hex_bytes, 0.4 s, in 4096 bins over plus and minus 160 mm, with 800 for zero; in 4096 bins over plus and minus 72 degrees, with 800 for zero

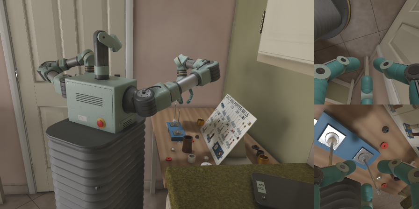R 174 408 1260, 9 95 -30, 27 -32 -91, 36, tips 0 -26 146, 23 13 146, -22 13 146. L -407 420 1371, 0 100 0, -89 0 45, 23, tips 0 20 147, 17 -10 147, -17 -10 147. Base. Camera 605, 1 33 95, 100 -4 0

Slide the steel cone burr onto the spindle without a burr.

8B48F39E489086D661BF8800800800800800800800800800800800800800800800D55800800800800800800800800800800800800
